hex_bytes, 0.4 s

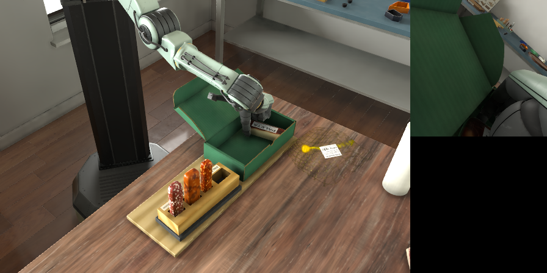R 146 805 958, 3 100 6, 44 -7 90, 25, tips 19 25 148, 19 87 150, 8 52 80, -14 50 71. Base. Camera 843, 0 67 75, 100 0 0

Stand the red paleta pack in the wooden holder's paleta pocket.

7C682165580B819801E8680080080080080080080080E7E480080C7E2800800800
